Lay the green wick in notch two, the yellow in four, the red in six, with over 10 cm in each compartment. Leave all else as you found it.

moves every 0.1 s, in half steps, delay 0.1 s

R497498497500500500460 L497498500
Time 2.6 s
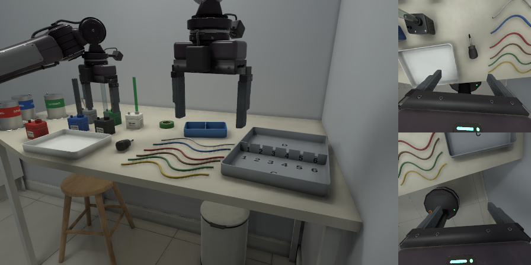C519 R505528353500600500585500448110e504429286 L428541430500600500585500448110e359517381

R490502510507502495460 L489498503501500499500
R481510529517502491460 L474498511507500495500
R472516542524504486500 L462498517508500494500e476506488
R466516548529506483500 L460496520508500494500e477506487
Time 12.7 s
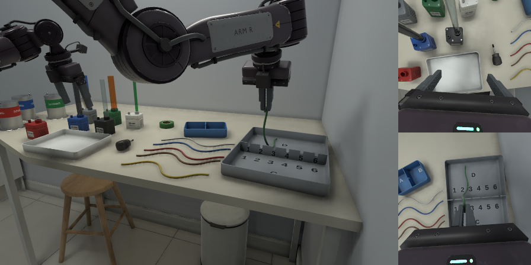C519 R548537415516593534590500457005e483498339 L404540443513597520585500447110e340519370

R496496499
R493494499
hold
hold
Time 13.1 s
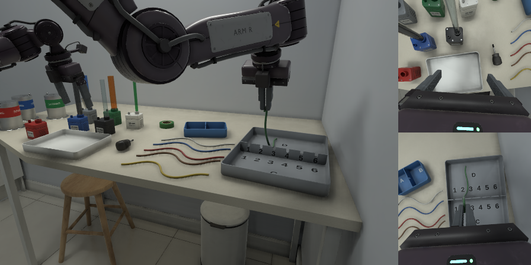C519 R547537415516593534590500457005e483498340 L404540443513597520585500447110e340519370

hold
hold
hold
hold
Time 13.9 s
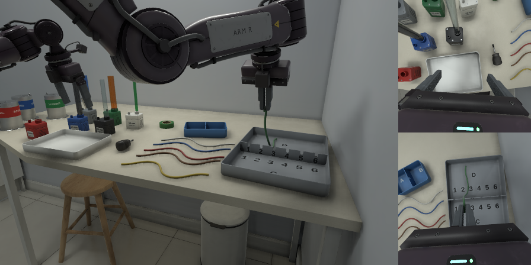C519 R547537415516593534590500457005e483498340 L404540443513597520585500447110e340519370

hold
hold
hold
hold
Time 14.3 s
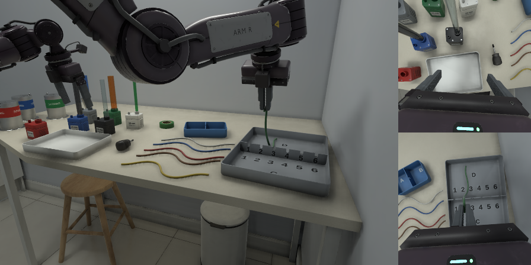C519 R547537415516593534590500457005e483498340 L404540443513597520585500447110e340519370

hold
hold
hold
hold
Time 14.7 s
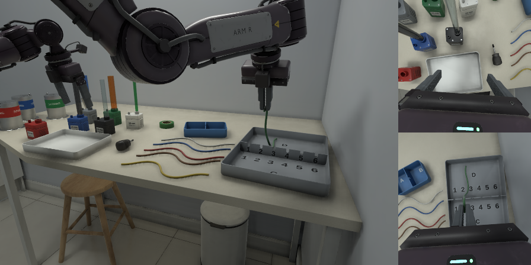C519 R547537415516593534590500457005e483498340 L404540443513597520585500447110e340519370

hold
hold
hold
hold
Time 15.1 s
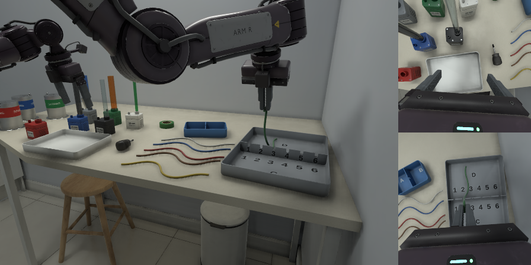C519 R547537415516593534590500457005e483498340 L404540443513597520585500447110e340519370

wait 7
R482498505502498507500e491500519
R466498510505494513500e480500533
R465498511505494513500e480500533
R471496508505494510500e485496527
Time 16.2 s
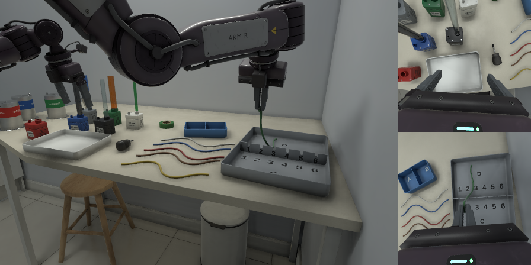C519 R543537416510593537591507459005e480498343 L404540443513597520585500447110e340519370

R480496504502496507500
R492498500500500503500
hold
hold
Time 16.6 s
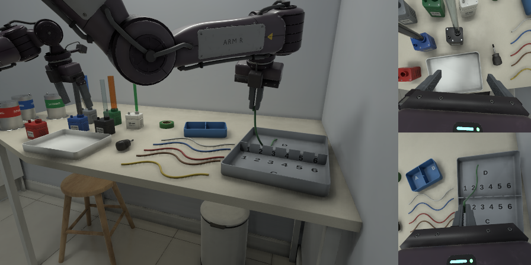C519 R540537418505592538592511461005e478498347 L404540443513597520585500447110e340519370

hold
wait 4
R496502480495502493500e488512495
R497508462491504489500e474526487
R493514455488504489500e471528484
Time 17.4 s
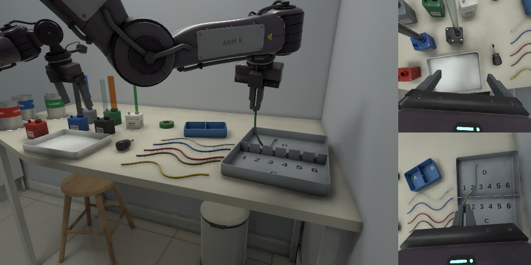C519 R540537416507593537591509460005e477499347 L404540443512597520585500447110e340519370

R490518455488504492500e472526483
R487528458489502498500e474522484
R484536461489502503500e478518485
R480548460487500505500e481520479
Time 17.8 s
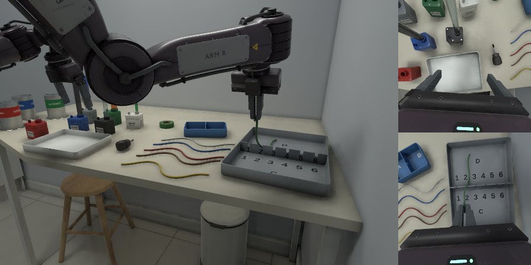C519 R539542406513595528591500458005e470505344 L404540442513597520585500447110e340519370

R481556455487500505500e488520469
R481562455486500506500
R484566458486500506500
R487566467489500506500
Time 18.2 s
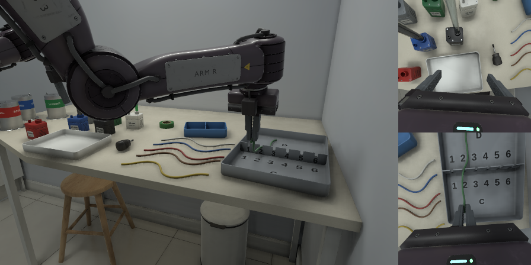C519 R535555397509598519591500458005e466510338 L404540443513597520585500447110e340519370

R489564474490500505500
R491554481492500503500
R494540486496500502513
R497520492
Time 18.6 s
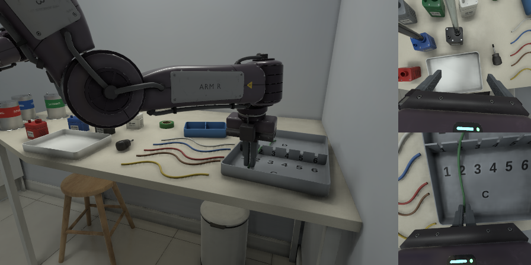C519 R533569391505599511591500458005e469510330 L404540442513597520585500447110e340519370

R496504496
R497498500500500500500
R497498500
hold
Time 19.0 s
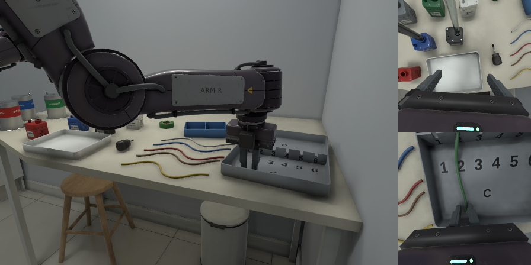C519 R533573390504599510591500458018e470510328 L404540442513597520585500447110e340519370

hold
hold
R497474500503502497504
R494450500505502494500
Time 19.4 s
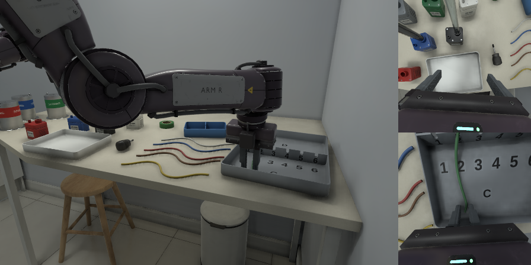C519 R533572390504599510590500457018e470510328 L404540443513597520585500447110e340519370

R483430503508506491500
R468424505512512487500
R445444509518516487500
R427472511521520486500
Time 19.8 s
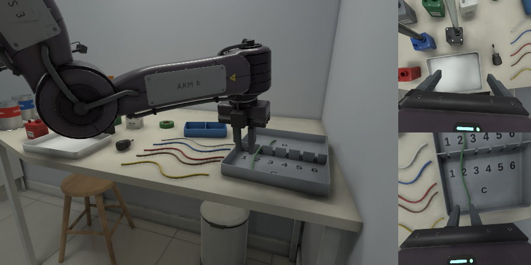C519 R529557391514597518587497451022e460514332 L404540443512597520585500447110e340519370

R414490513521524489500
R407498515520524494500
R402500518518524501500
R399502518517526508500
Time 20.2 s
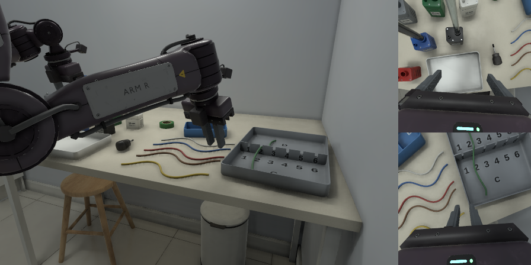C519 R510555394524593529577500436022e447519314 L404540442513597520585500447110e340519370

R397502519512526514500
R397500519508526518500
R400500519504526520500
R403502516499526518500
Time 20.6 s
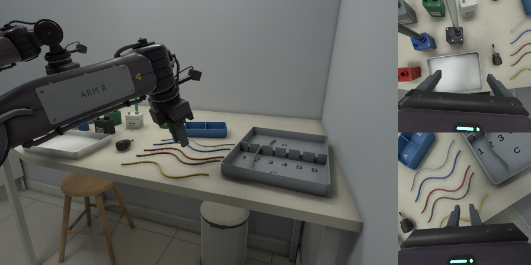C519 R487556399520593531561513422022e439518304 L404540443513597520585500447110e341519370

R410500515494526519500
R420500513488524519500
R424502514482522519500
R428506513481520518500
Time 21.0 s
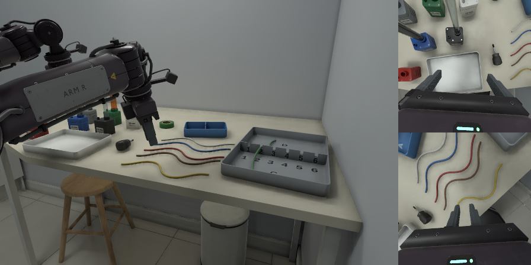C519 R468556402512597522542515411022e435519306 L404540443513597520585500447110e341519370

R432516511481520518500
R441526508481520515500
R456530506482518511500
R473532502486514506500
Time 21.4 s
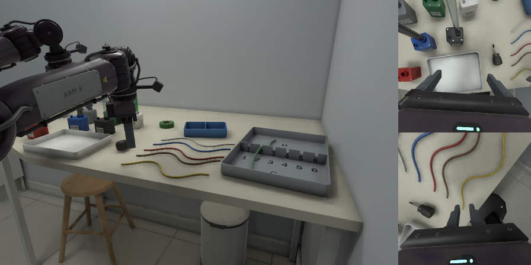C519 R454561405502600505526505404022e432519315 L404540443513597520585500447110e341519370

R486520501492506503500
hold
hold
hold
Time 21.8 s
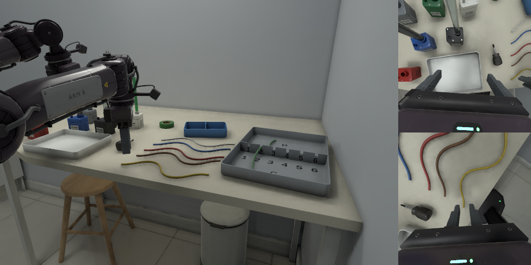C519 R452564405500600500522500402022e433519318 L404540443513597520585500447110e341519370

hold
hold
R501500499
R504500498
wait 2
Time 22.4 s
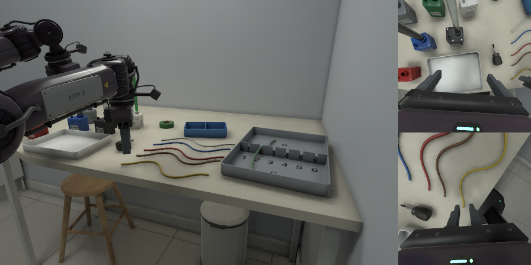C519 R452564405500600500522500402022e433519318 L404540443513597520585500447110e341519370

hold
R496516502500502500500
R493532502
R494534500
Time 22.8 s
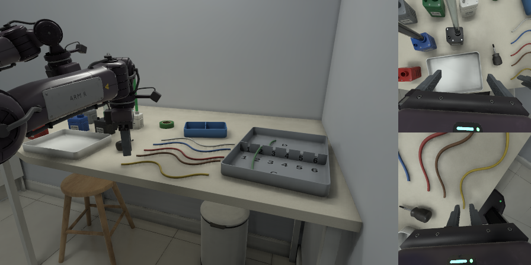C519 R452567405500600500521500402022e433519318 L404540443513597520585500447110e341519370

R497528500
R499524499
R499520499
R499512499
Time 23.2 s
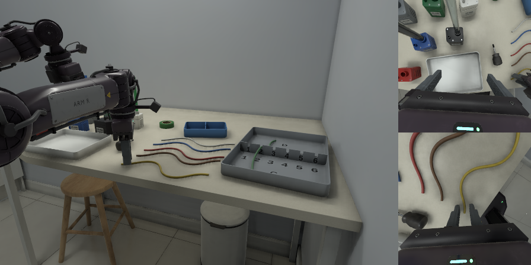C519 R451573406500600500521499402022e435519317 L404540443513597520585500447110e341519370

hold
hold
R499498499500500500478
hold
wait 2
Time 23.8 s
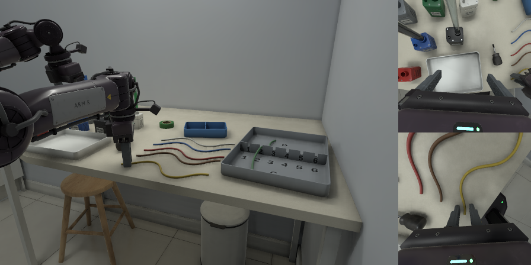C519 R451574406500600500521499402022e436519317 L404540443513597520585500447110e341519370

hold
hold
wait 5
R504488498503500500500
R511478497504498498500
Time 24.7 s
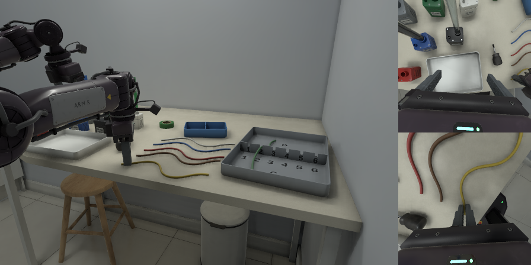C519 R451574406500600500521500402005e436519317 L404540443513597520585500447110e341519370

R517466494504496496500
R524456495504496493500e512500490
R532446495507494490500
R539438493511492488500
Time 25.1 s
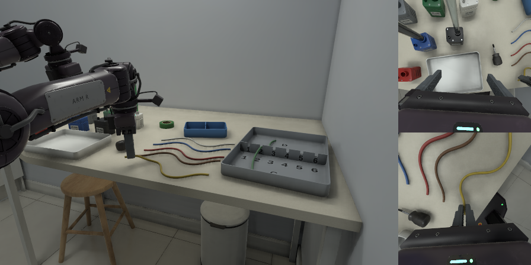C519 R455567405503600503524502403005e436519315 L404540443513597520585500447110e341519370

R549426491512490487500
R559418489514488483500
R562416489516488480500
R565418489515486478500
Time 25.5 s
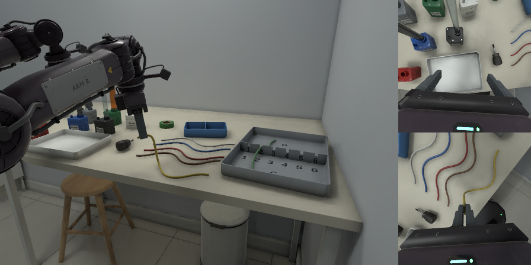C519 R466551404513598513532508406005e439519311 L404540443513597520585500447110e341519370

R566416490516486477500
R566418490519486477500
R568418489519484477500
R568418489517484475500
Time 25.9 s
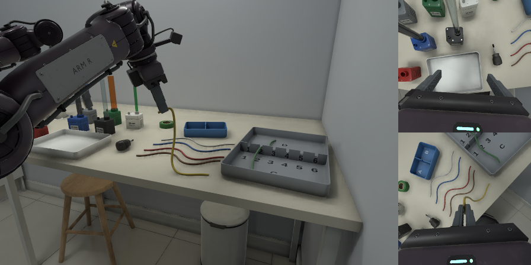C519 R481533402527592528544514411005e442519308 L404540443513597520585500447110e341519370

R568418495517486475500
R571420500516486477500
R572426507515486478500
R573434513513486480500
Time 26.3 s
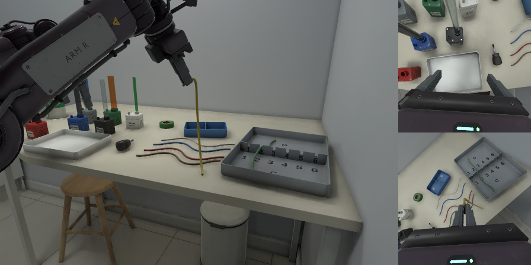C519 R497515401538581544557517419005e437519312 L404540442513597520585500447110e341519370

R576444518509486481500
R580452525506486484500
R582462532504486487500
R584470539502486489500
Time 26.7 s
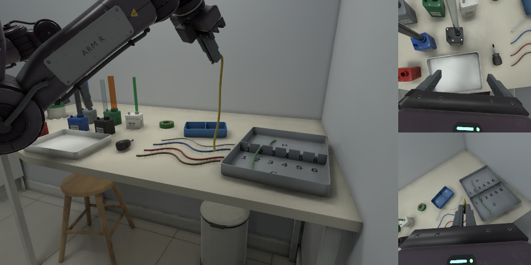C519 R514502405543572555568514428005e434517332 L404540443513597520585500447110e341519370

R585480544500486492500
R585488546498486493500
R588492546497486494500
R588496546496488496500
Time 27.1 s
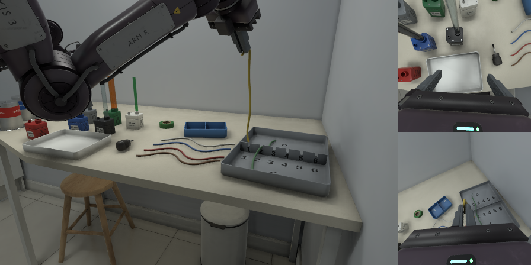C519 R533498415541569560577510436005e445511349 L404540443513597520585500447110e340519370

R588498546496488496500
R588498546496486496500e582452527
R588496546496486496500
R585498546496488496500
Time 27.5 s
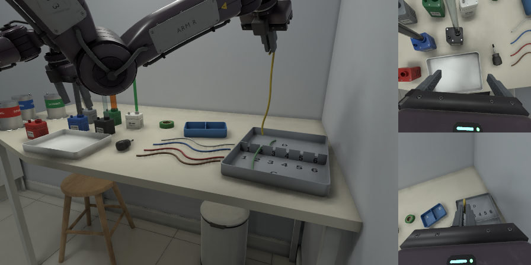C519 R553498426536570562583506445005e462501358 L404540443513597520585500447110e340519370

R577508541496490496500
R566520534497490497500
R555532526497492497500
R545540520497494497500
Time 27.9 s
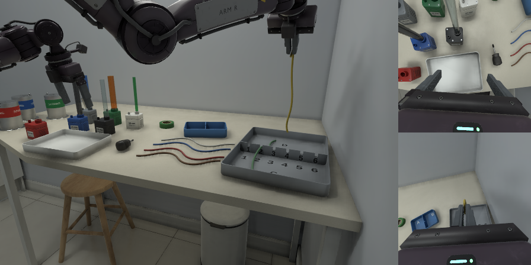C519 R570500437531571563588502453005e479489359 L404540443513597520585500447110e340519370

R532544513499496499500
R519546504497498500500
R498546479493500502500
R478542453492500503500
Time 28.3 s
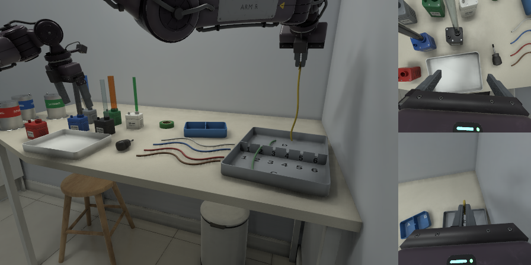C519 R578510441529572563590501457005e487481357 L404540443513597520585500447110e340519370

R468544438489500506500
R465546435486500506500
R465548432482500508500
R462554426476500511500
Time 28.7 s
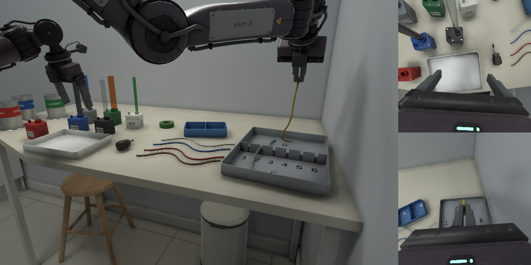C519 R573520428527578557590500457005e482491353 L404540442513597520585500447110e340519370

R460556425474500514500
R462554426474500514500
R468542438478500512500
R476530456483500509500
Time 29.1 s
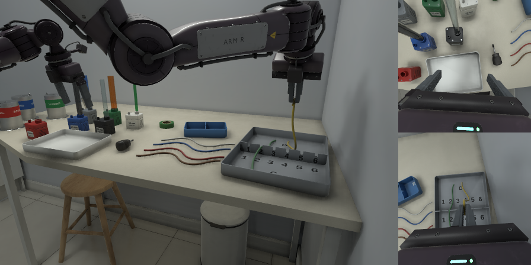C519 R565533412519589542590500457005e477499348 L404540443513597520585500447110e340519370

R485514475490500505500
R494502492
hold
hold
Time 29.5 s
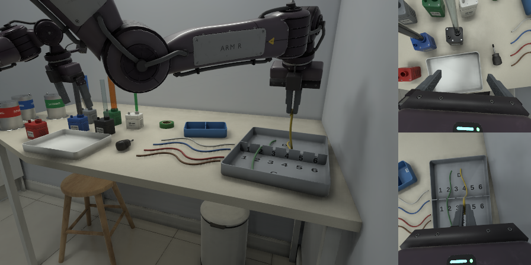C519 R562537406516593534590501457005e476500346 L404540443513597520585500447110e340519370

hold
hold
R496496499
hold
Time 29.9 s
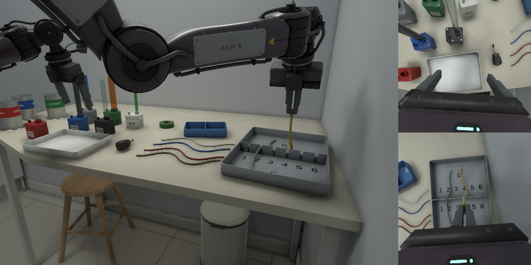C519 R562537406516593534590501457005e476500346 L404540443513597520585500447110e340519370

R496496499
R496496499
hold
hold
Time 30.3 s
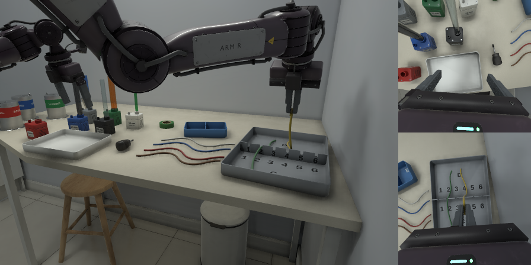C519 R562537406516593534590501457005e476500346 L404540443513597520585500447110e340519370

hold
hold
hold
R487506488497500500500
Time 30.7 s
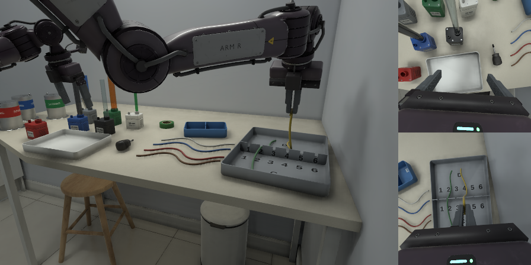C519 R562537406516593534590501457005e476500346 L404540443513597520585500447110e340519370

R478516477493500502500
R475522468492500503500
R475524466492500503500
R479530467492500503500
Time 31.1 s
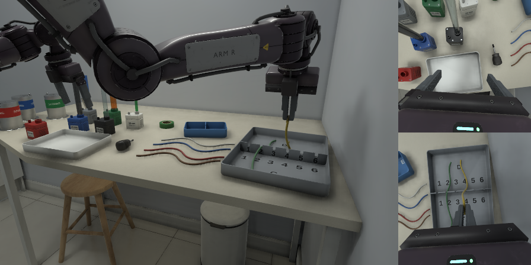C519 R558541401514594530590500457005e473503345 L404540443513597520585500447110e340519370

R482536464490500505500
R483546460489500506500
R481556458487500505500
R481560458486500506500
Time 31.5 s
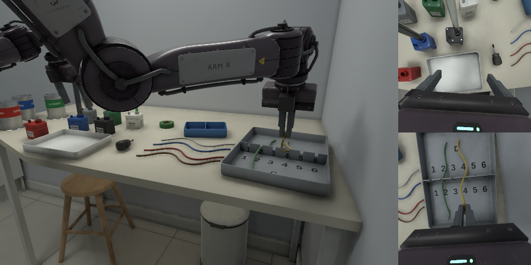C519 R555551393510597522590500457005e471506340 L404540443513597520585500447110e340519370

R483560462486500506500
R486562471489500506500
R489562476490500505500
R492550482493500502500
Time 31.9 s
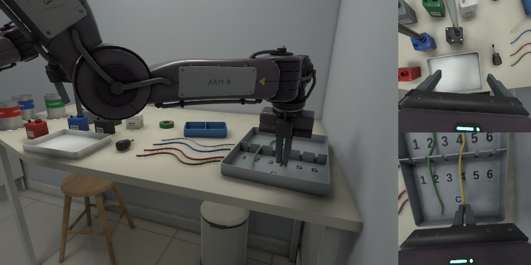C519 R552566385506599513590500457005e471508335 L404540442513597520585500447110e340519370

R494536486496500502513
R494518492
hold
R497496500499500499500
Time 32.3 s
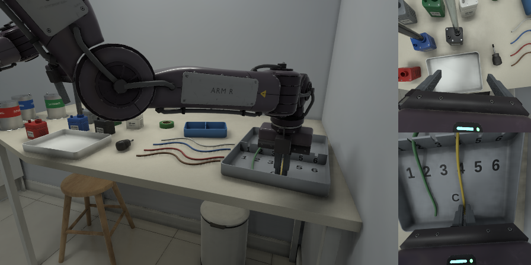C519 R551573383504599510590500457005e472508332 L404540443513597520585500447110e340519370

hold
hold
hold
hold
R497474500503502497504
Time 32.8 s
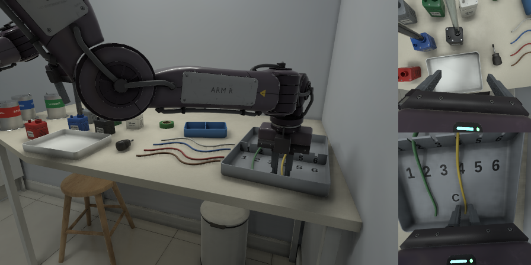C519 R551573383505599509590500457018e472508332 L404540443513597520585500447110e340519370

R496448502505504494500
R483430506508506491500
R467424515512512487500
R442444528516518485500
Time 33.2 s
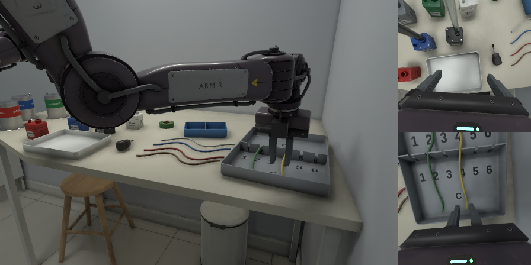C519 R549561384511598514588497453022e467511333 L404540443512597520585500447110e340519370

R422472537518522487500
R412490544519524488500
R410498547519524491500
R410502547518524498500
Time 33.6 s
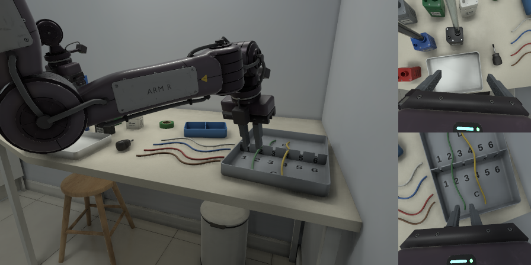C519 R532555393524594524579496438022e450517327 L404540443513597520585500447110e341519370

R410502547516524504500
R408500549513524509500
R407500547512526514500
R407500547509526517500
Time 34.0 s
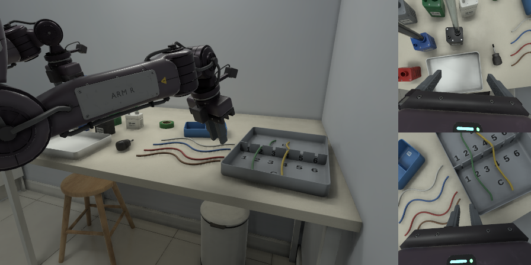C519 R512555403526592530565507424022e442519318 L404540443513597520585500447110e341519370

R408500546508524518500
R408500546505524518500
R410500547499526518500
R415500544492526520500
